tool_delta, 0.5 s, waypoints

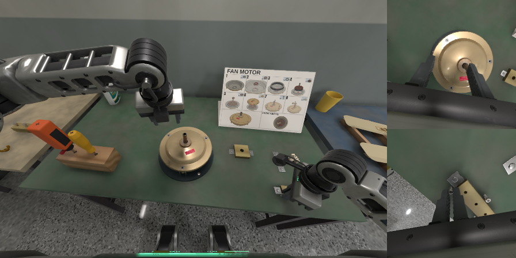R 312 468 121, 0 100 0, 54 0 84, 8. L -84 290 292, -4 95 32, 99 0 13, 58. Base. Head 0 49. Camera 496, 0 75 66, 100 0 0

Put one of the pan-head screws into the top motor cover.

R500499500500501500492 L528381467497512509500 B500500500 E500499
